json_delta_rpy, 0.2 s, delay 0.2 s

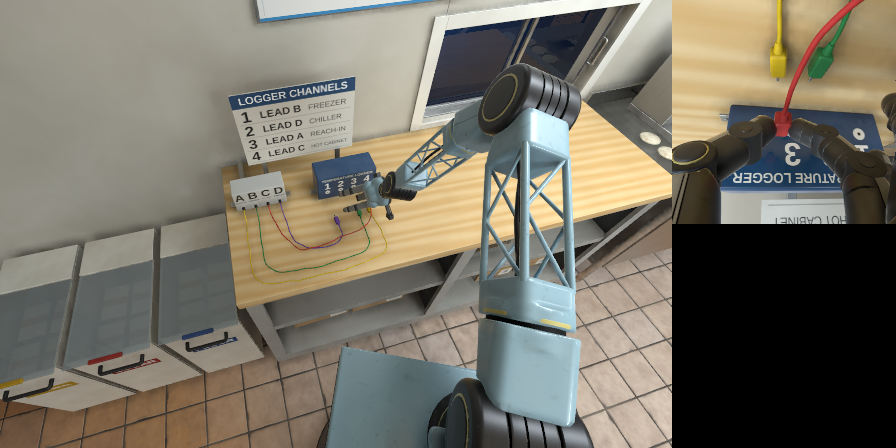R 836 236 80, 50 35 -79, -54 84 4, 10, tips 0 -19 175, 30 94 177, 0 14 178, -30 96 176. Camera 12 216 1041, 57 10 -82, 17 -99 0

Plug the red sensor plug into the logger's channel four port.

{"arm": {"position": {"x": 11.7, "y": 0.0, "z": -8.0}, "grip": 0.00, "thumb": {"thumb_x": 0.0, "thumb_y": 1.6, "thumb_z": -1.0}, "middle": {"middle_x": 0.0, "middle_y": -1.6, "middle_z": -1.5}, "ring": {"ring_x": 0.0, "ring_y": -1.1, "ring_z": 0.1}}}
